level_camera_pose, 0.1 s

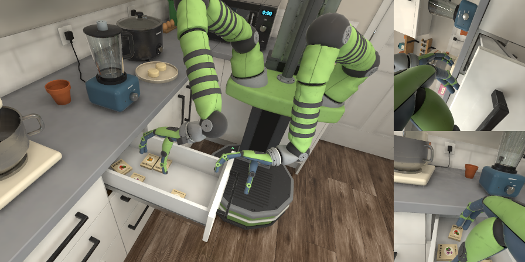R -94 555 479, -37 91 -18, -74 -17 65, 92, tips 15 -13 143, 23 94 144, 6 95 144. L 181 633 473, -57 68 -46, 82 46 -33, 118, tips 15 27 141, 23 -110 144, 6 -110 144. Camera 747, 5 65 75, 100 -8 0
R477639370463591482426483565092t500500500i500500500m500500500 L545658368443568454582546467118t500500500i500500500m500500500

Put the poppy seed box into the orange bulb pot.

R476639370464592483425482564092 L546659368443568453582546467118
